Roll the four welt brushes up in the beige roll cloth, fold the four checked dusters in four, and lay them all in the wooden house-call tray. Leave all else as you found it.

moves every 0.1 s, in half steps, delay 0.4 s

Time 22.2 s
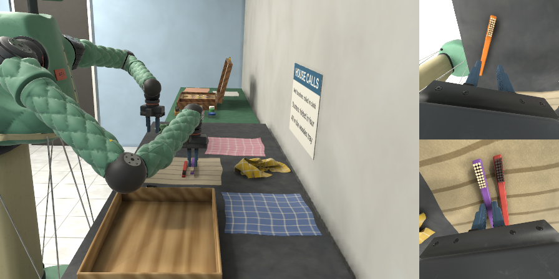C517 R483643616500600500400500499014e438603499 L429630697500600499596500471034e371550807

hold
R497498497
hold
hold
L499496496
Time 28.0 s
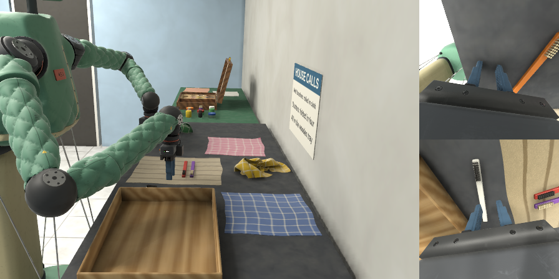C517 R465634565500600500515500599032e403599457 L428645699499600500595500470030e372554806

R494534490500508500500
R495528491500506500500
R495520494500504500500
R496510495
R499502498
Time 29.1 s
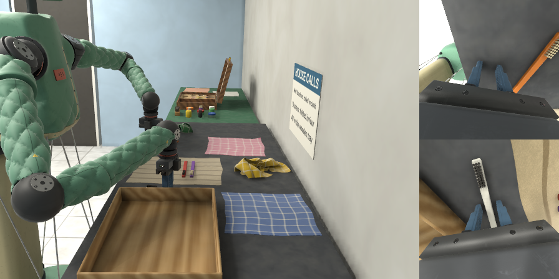C517 R463646562500600500525500597032e397601455 L428645699499600500595500470030e372554806

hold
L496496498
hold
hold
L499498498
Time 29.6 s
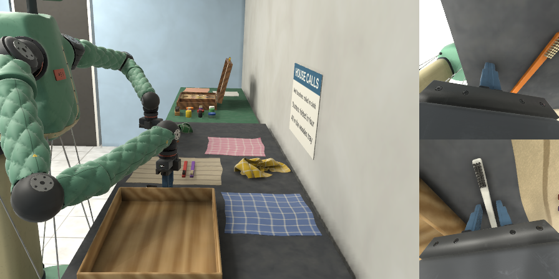C517 R463646561500600500525500597014e397601455 L428646699500600500595500470000e372555806

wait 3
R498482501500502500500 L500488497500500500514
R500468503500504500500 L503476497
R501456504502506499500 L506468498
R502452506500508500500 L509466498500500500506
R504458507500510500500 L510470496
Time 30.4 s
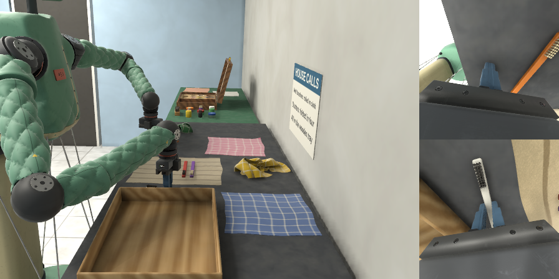C517 R463645562500600500525500597014e397601455 L428645699500600500595500470001e372554806

R504468510500512500500 L512478495
R505480515500514500500 L512488495
R507490518499516498500 L515494495502500499505
R510494523499520498500 L519496494502502499500
R511496531500524500500e534504526 L522498492500504500500
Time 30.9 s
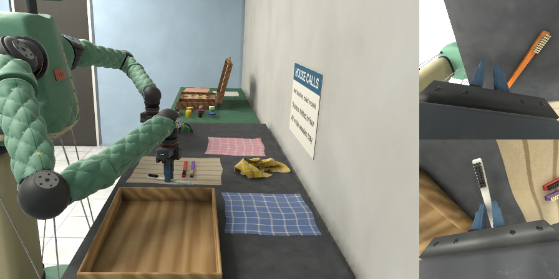C517 R464634564500600500533500594014e401600457 L431638698500600500595500470020e372553806

R512496538500528500500e546488526 L525498492500504500500
R514496544499532498500e551486528 L526496490500504500505
R515496548500534497500e547500539 L527496492500504500500
R516494549502536499500e548502543 L526496490500506500500
R518496554500536500500e558486542 L526498490502506499500
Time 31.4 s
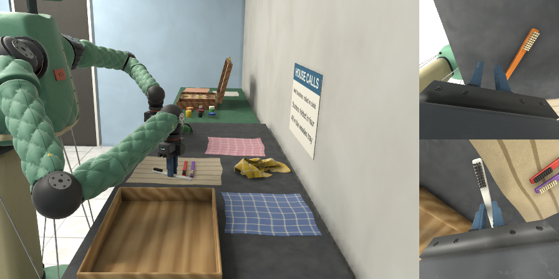C517 R467633571500600499551500586014e408601462 L436638697500600500595500468025e377554804

R519494555499538498500e558488548 L526498490502506499505
R519494558499540498500e553496552 L526498490
R519496558500540500500e553492552 L523496490500504500500
R517496556499538498500e549496553 L520496493500504500500
R517496556500538497500e541510560 L519496494500504500505
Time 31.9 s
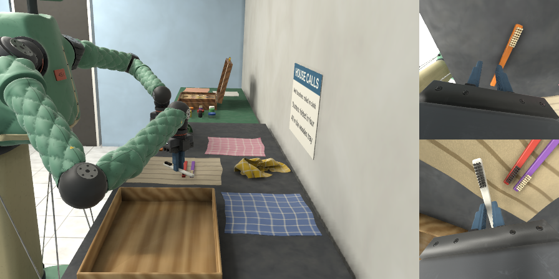C517 R472633585501600498576501565014e421599472 L444638695500600500593500464035e383556802

R516498555500536497500 L513496494499504498500
R518496551499534498500 L509496495
R514494546499532498500
R513496542499528498500
R512496538499524498500 L499498498
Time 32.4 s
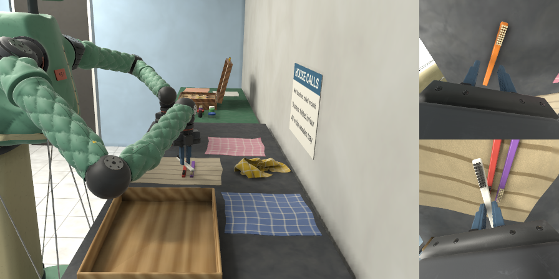C517 R478633600501600497594500535014e432600486 L449638694500600500592500460040e387558800

R509498532500522500500
R506498522500516500500
R503498516499512498500 L497496497
R504500510499508498500
R501504507499506498500
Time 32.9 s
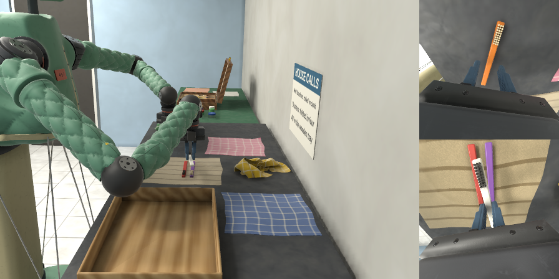C517 R481632611500600495599500511014e437605499 L450638694500600500592500460040e387558800

R500510506500504500500
R498514504500504500500
R500518503e502502509
R500518503499502498500
R501518502499504498500
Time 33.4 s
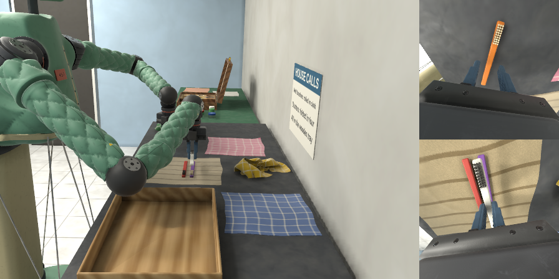C517 R483634615500600494600500503014e438607503 L450638694500600500592500460040e387558800

R498520501
R498514501
R497508500
R499502498
hold
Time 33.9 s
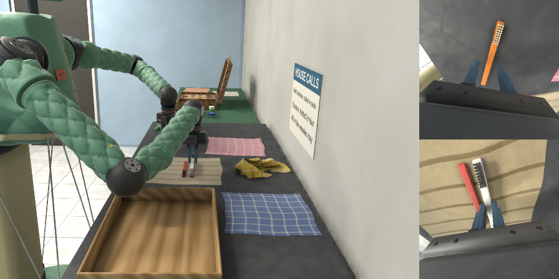C517 R483639616500600493600500500014e437608504 L450638694500600500592500460040e387558800

hold
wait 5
L499504498502502499503
R499498498 L499510498
L499516498
R497498500 L499520498501502502494
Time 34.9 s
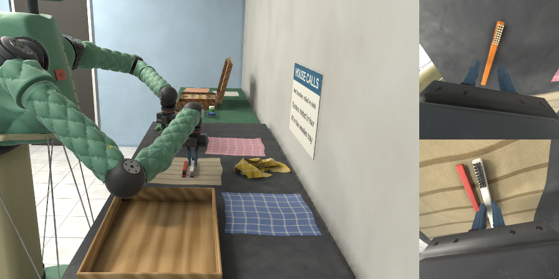C517 R483641616501600493600500500014e437609504 L450638694500600500592500460040e387558800

L497522497
L497520497500502500493
R497498497 L497516497
L499512498
hold
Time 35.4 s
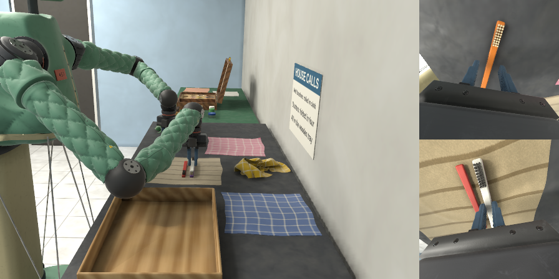C517 R483641616501600493600499500014e437609504 L450643694500600501591501459038e388560799

hold
hold
R499498498500500500508 L497496497500500500491
hold
hold
